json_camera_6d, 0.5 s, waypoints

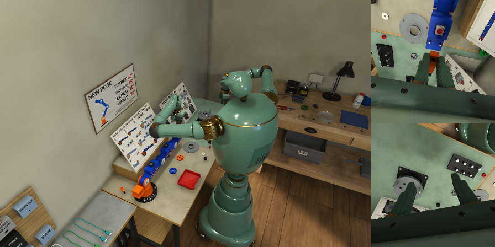R 302 -147 1978, 0 79 62, 14 61 -78, 65. L -52 -5 1791, 8 70 71, -89 -27 37, 14. Base. Camera 1354, -1 -79 -62
{"right": {"position": [0.302, -0.147, 1.978], "rotation": [0.990, -0.085, 0.115, 0.143, 0.610, -0.780], "gripper": 0.065}, "left": {"position": [-0.052, -0.005, 1.791], "rotation": [-0.445, 0.660, -0.605, -0.892, -0.266, 0.366], "gripper": 0.014}, "base": [0.000, 0.000, 0.000]}

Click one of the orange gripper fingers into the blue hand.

{"right": {"position": [0.302, -0.147, 1.978], "rotation": [0.990, -0.085, 0.115, 0.143, 0.610, -0.780], "gripper": 0.065}, "left": {"position": [-0.060, 0.032, 1.864], "rotation": [-0.447, 0.663, -0.601, -0.892, -0.275, 0.359], "gripper": 0.000}, "base": [0.000, 0.000, 0.000]}
